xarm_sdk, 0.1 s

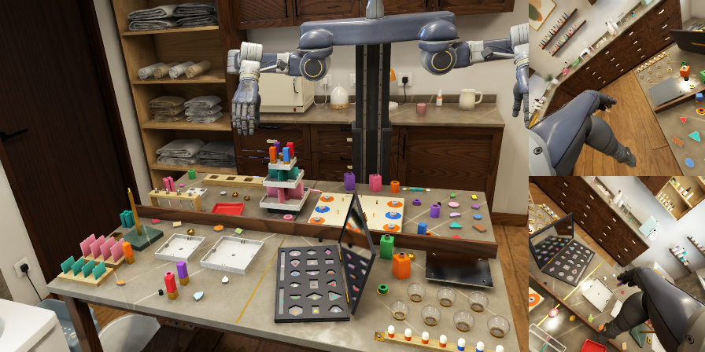R 435 -375 370, 4 0 -100, 100 0 4, 96, tips 15 -12 123, 21 106 124, 4 106 125, -13 107 122, -28 104 102. L 433 383 369, 4 0 -100, -100 0 -4, 96, tips 15 12 123, 21 -106 124, 4 -106 125, -13 -107 122, -28 -104 102. Base. Camera 1653 -63 752, -89 -21 -40, -19 98 -9
right.set_servo_cartesian([434.6, -374.6, 369.6, 177.6, 0.3, 90.2])
right.set_gripper_position(850)
right.move_thumb(15.0, -12.0, 123.1)
right.move_index(21.1, 105.7, 124.2)
right.move_middle(4.0, 106.3, 125.3)
right.move_ring(-12.5, 106.7, 121.6)
right.move_little(-28.1, 104.4, 102.2)
left.set_servo_cartesian([433.1, 382.6, 369.0, -177.6, -0.1, -90.1])
left.set_gripper_position(850)
left.move_thumb(15.0, 12.0, 123.1)
left.move_index(21.1, -105.7, 124.2)
left.move_middle(4.0, -106.2, 125.3)
left.move_ring(-12.5, -106.9, 121.5)
left.move_little(-28.2, -104.4, 102.2)
base.move(0.0, 0.0, 0.0)

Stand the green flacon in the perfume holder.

right.set_servo_cartesian([433.4, -375.4, 369.7, 177.5, 0.1, 90.2])
left.set_servo_cartesian([431.9, 381.7, 369.7, -177.5, 0.0, -90.0])
base.move(9.1, 6.3, 0.4)
